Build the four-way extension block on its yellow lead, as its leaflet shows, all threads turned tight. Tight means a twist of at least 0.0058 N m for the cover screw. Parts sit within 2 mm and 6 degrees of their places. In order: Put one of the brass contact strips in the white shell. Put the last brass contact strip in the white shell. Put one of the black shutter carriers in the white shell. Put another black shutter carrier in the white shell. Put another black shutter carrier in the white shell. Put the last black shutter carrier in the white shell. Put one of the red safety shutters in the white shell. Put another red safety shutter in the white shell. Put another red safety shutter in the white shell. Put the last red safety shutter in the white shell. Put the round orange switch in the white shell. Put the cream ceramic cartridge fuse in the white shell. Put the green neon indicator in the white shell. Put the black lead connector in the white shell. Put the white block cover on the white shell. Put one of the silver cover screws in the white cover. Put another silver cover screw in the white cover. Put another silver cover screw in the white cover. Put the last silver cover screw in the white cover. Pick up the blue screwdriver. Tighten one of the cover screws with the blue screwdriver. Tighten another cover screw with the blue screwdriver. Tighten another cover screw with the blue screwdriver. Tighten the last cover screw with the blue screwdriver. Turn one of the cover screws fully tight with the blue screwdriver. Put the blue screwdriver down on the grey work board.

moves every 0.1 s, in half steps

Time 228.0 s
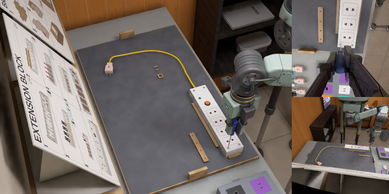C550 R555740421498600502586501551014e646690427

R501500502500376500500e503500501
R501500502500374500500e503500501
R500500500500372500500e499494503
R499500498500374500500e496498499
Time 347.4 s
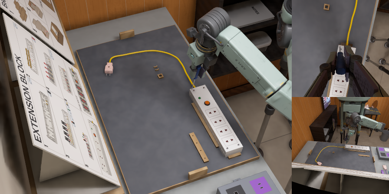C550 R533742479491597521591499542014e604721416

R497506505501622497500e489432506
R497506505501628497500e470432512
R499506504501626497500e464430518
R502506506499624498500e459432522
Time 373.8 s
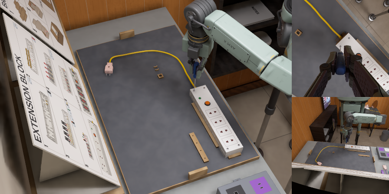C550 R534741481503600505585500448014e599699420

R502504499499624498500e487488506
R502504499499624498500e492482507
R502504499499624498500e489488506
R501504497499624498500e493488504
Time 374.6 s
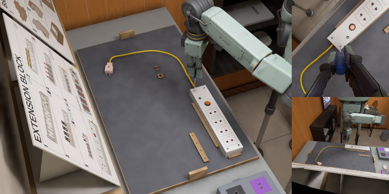C550 R534741480506600497460500409014e594700421

hold
R500502500500498500500
R500498500500490500500
R500494500502478499500
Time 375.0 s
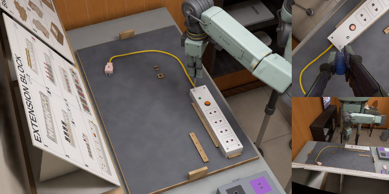C550 R534741480506600497464500407014e594699421

R500492500502446499500
R500494500500414500500
R500498500500390500500e533450510
R501500502500380500500
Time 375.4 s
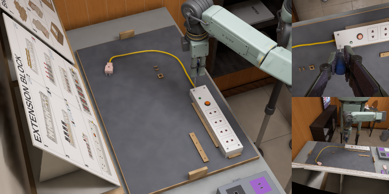C550 R534740480506600502526500403014e598692422

R500500500500376500500e529472505
R498500501501374502500e520498498
R498500501501376502500e518504496
R499500503500376500500e516502497
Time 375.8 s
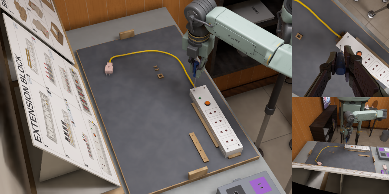C550 R534740480502600506592500460014e603689423

R501498502500374500500e513506496
R498500501500378500500e517492501
R497500499502376499500e515492501
R499500498500378500500e508504497
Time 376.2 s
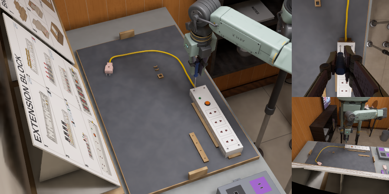C550 R533740481497600506589500545014e606688423

R500500500500380500500e504502499
R498500501500380500500e503492503
R498498501500382500500e499490504
R499500498500382500500e494502500
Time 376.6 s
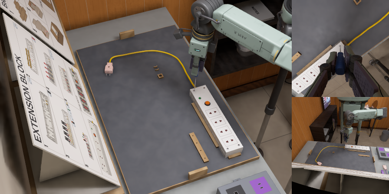C550 R533740481494600501525500597014e607687423

R499500498500380500500e487504500
R499500498500376500500e483506499
R499500498500374500500e484498503
R499502498500374500500e482498504
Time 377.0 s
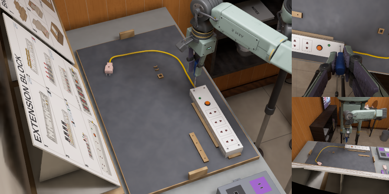C550 R533740480495600496440500580014e604688423

R499502498500390500500e484500503
R500502500500406500500e483508499
R502504499500440500500
R500504500500476500500
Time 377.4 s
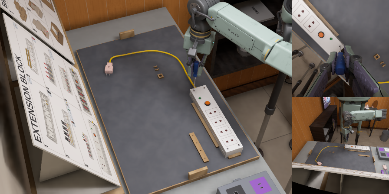C550 R533741480498600494407500536014e601689423

R502504499
R504502499
R504502499500500500500
R504502499
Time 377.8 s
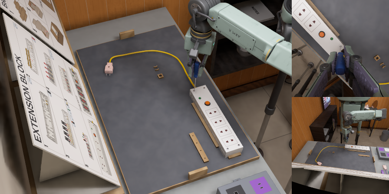C550 R534741480497600494406500535014e602688423

R502502499499526498500e495520491
R500502500499562498500e492532488
R498502501499594498500e492536488
R496502501499614498500
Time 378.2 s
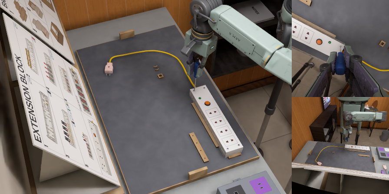C550 R533741480495600496434500575014e601694421

R496504501499624498500
R498504501500624500500e499536490
R499504503500626500500e503528491
R501504502501626502500e507516496
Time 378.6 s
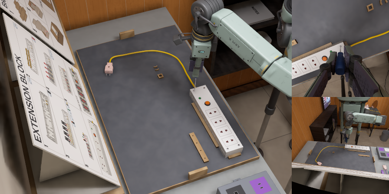C550 R533741480494600500517501599014e600702419

R501504502500626500500e503516495
R500504500502626499500e501512497
R501504502502624499500e500502500
R501504502502626499500e499494503
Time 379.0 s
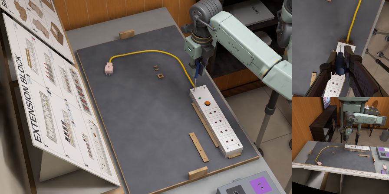C550 R533741480497600505588500547014e600704418

R501504502500624500500e497484505
R501504502500624500500e497482505
R503504501500626500500e494484506
R502504499502626499500e494484506
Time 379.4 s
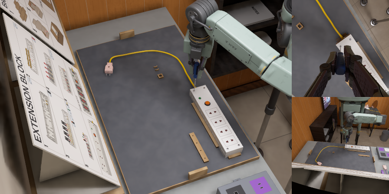C550 R534741481502600505592501460014e600700419

R502504499501624497500e489488506
R502504499499624498500e485492505
R502504499499624498500e487486506
R502504499499624498500e492482507
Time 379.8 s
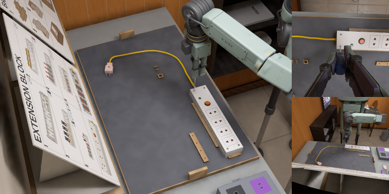C550 R534741480506600502526500403014e597698421

R502504499499622498500e491496503
R499504498499620498500
R499504498501590497500e482528496
R499504498501542497500
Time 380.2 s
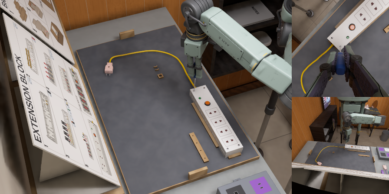C550 R534741480506600497456500410014e594700421

R500504500500510500500
hold
hold
R500500500500492500500
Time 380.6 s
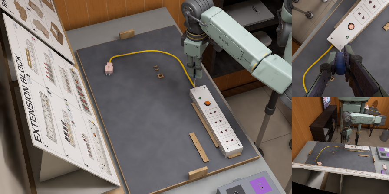C550 R534741480506600497455500411014e594700421

R500496500500484500500
R500492500500456500500
R500494500500422500500
R501496502500396500500
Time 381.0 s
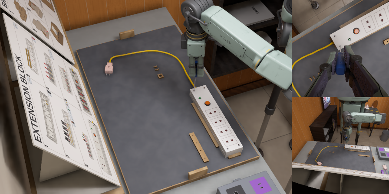C550 R534740480507600499494500400014e596696421

R501498502500384500500e535446511
R500500500501380502500e532468506
R498500501501376502500e525488500
R498500501500374500500e518502496
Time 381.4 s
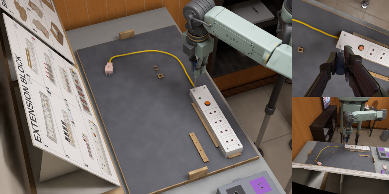C550 R534740480504600505573500432014e602689423

R499498503500376500500e515498499
R501500502500376500500e521494499
R500500500500374500500e518498498
R497500499500378500500e511504496
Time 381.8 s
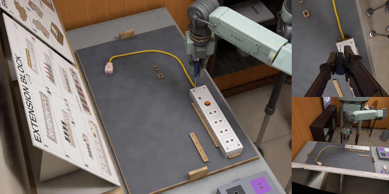C550 R534740481499600506599500514014e605688423

R497500499500380500500e511496501
R498500501500380500500e509494501
R498500501500380500500e504496501
R497500499500382500500e499502498
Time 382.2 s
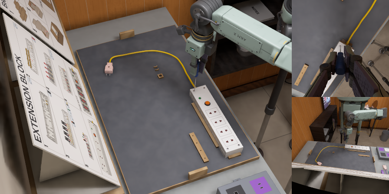C550 R533740481495600503554500584014e607688423

R499500498500380500500e499494503
R500500500500382500500e494496502
R500500500500380500500e487502500
R499500498500380500500e483508499
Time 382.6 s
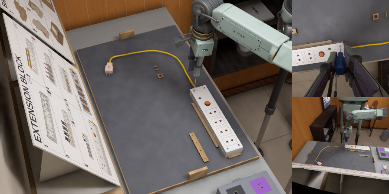C550 R533740480494600498472500596014e606688423

R499500498500380500500e481508500
R499500498500384500500e482500504
R500502500500398500500e487494504
R501504497500426500500e485506501
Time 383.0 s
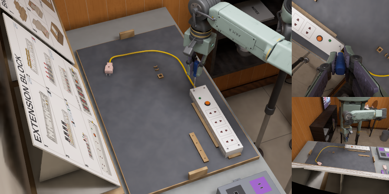C550 R533740480497600495413500549014e602688423

R502504499500462500500
R500504500
R502504499
R504502499
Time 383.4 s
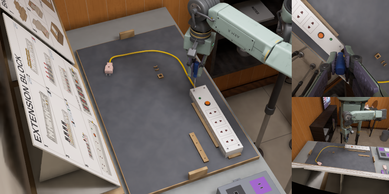C550 R533741480497600494408500540014e601689423

R506502498
R504502499499514498500
R500502500499548498500
R498502501499582498500e490534489
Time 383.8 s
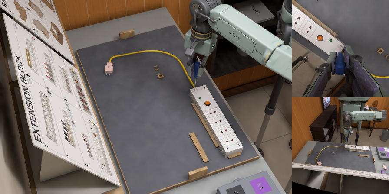C550 R534741480496600495420500559014e602691422

R496504501499606498500
R497504503500620500500
R499504503500622500500e501536489
R498504501500624500500e503532491
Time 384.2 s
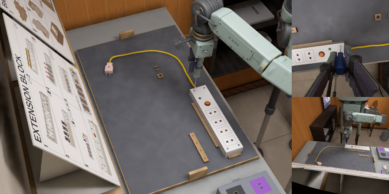C550 R533741480494600499491501600014e600700419

R499504503502626499500e506518494
R499504503502626499500e503516495
R501504502502626499500e503510497
R501504502502624499500e504502499
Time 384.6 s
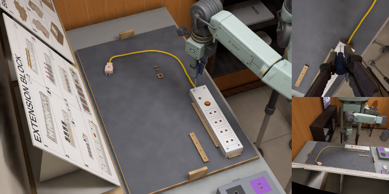C550 R533741480496600504572500569014e600703419

R501504502502624499500e501494502
R501504502502626499500e499490503
R503504501500626500500e496494501
R503504501500626500500e495488504
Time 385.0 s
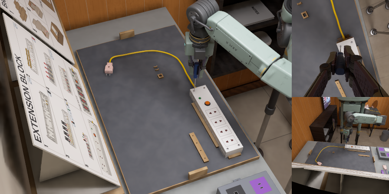C550 R533741481500600506599501486014e600701419

R503504501502626499500e496478508
R502504499501626497500e492482507
R502504499499624498500e487490504
R502504499500622500500e490484508
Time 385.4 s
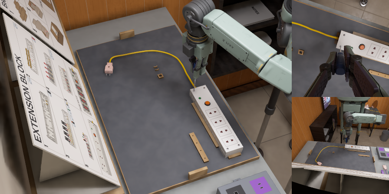C550 R534741481505600503552500414014e598698420

R502504499499626498500e487494504
R499504498499626498500e489496504
R499504498499626498500e483514499
R499504498500606500500
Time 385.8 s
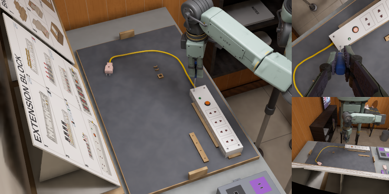C550 R534741480506600498466500406014e595698421

R500504500500562500500
hold
R500504500500502500500
hold
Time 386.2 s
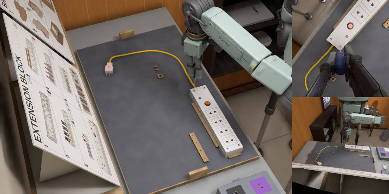C550 R534741480505600497450500413014e593701421

R500502500500496500500
R500498500500488500500
R500494500500470500500
R500492500500436500500
